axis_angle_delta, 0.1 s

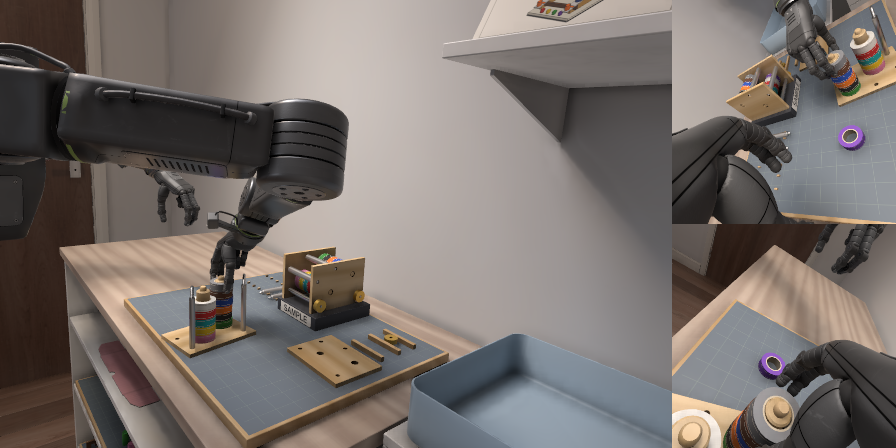R 421 -33 114, -17 4 -98, 24 97 0, 53, tips 12 6 104, 20 72 105, 5 72 105, -8 34 51, -18 33 45. L 440 217 190, 0 0 -100, -53 85 0, 53, tips 12 -6 104, 20 -72 105, 6 -72 105, -8 -34 56, -18 -33 50. Base. Camera 19 -768 401, 67 71 -20, 73 -68 6

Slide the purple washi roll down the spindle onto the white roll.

right position: 0.0 0.1 0.7; gripper: 5.4; thumb: 0.1 0.0 0.0; index: 0.0 -0.1 0.0; middle: 0.0 0.0 0.0; ring: 0.0 0.0 0.2; little: 0.0 0.0 0.4
left position: 0.0 -0.6 -0.5; gripper: 5.2; thumb: 0.0 0.0 0.0; index: 0.0 0.0 0.0; middle: 0.0 0.0 0.0; ring: 0.0 0.0 0.0; little: 0.0 0.0 0.0
base: 0.0 0.0 0.0
